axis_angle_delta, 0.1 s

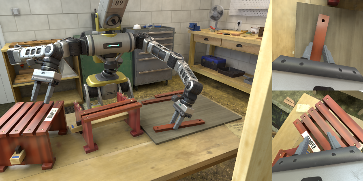R 456 -426 227, 40 -41 -82, -71 -71 0, 60. L 582 150 29, -6 -44 -90, -99 13 0, 33. Base. Camera 1318 -362 580, -85 36 -38, 39 92 -2

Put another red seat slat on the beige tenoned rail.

right position: 0.0 0.0 0.0
left position: 0.0 0.0 0.1; rotation: -0.09 0.06 -0.99 0.2; gripper: 0.0
base: 0.0 0.0 0.0
